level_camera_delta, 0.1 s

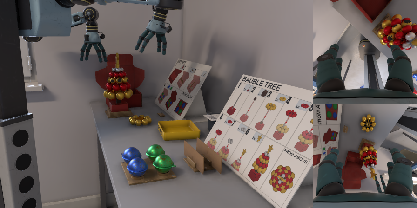R -24 70 1253, -25 96 12, -75 -11 -65, 112, tips 19 -66 131, 19 66 131, -19 66 131, -19 -66 131. L -325 128 1420, 0 100 0, 86 0 -51, 112, tips 19 66 131, 19 -66 131, -19 -66 131, -19 66 131. Base. Camera 1168, 0 25 97, 100 0 0

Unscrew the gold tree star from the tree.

R499495521497469481500t500500500i500500500m500500500r500500500 L500499500500500500500 B500500500
